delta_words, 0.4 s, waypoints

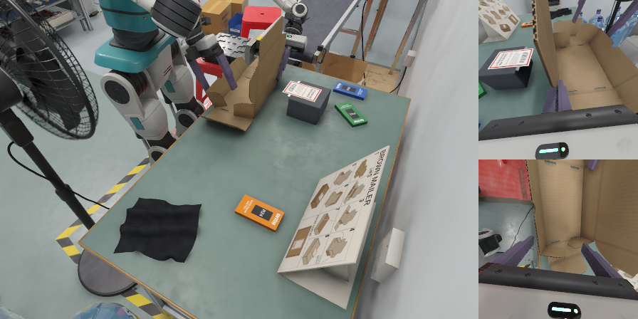R -67 591 846, 40 89 -22, 71 -45 -54, 125. L 142 627 965, -34 58 -74, -91 -1 41, 2. Base. Camera 1390, 0 75 66, 100 0 0

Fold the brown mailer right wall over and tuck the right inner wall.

R left 10 up 4 near 26 tipaway 3 ccw 5 tipleft 2 close 4 L right 1 down 6 near 1 tipaway 1 ccw 1 tipleft 1 close 2 B500500500
